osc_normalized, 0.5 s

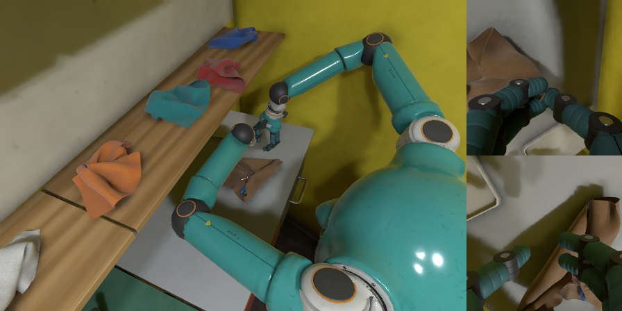R 526 -211 919, 21 11 -97, -98 11 -19, 26, tips 0 -22 146, 12 21 147, -12 21 147. L 587 -51 917, 51 -9 -85, 86 4 51, 0, tips 0 7 147, 12 -5 147, -12 -4 148. Base. Camera 50 418 1659, 50 -49 -71, -75 -66 -7

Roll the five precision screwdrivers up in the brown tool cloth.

[0.000, 0.000, 0.000, 0.000, 0.000, 0.000, 0.58, 0.000, 0.000, 0.000, 0.000, 0.000, 0.000, 0.000, 0.000, 0.000, 0.095, 0.022, -0.119, 0.005, 0.034, 0.004, 1.00, 0.000, 0.000, 0.000, 0.000, 0.000, 0.000, 0.000, 0.000, 0.000, 0.000, 0.000, 0.000]
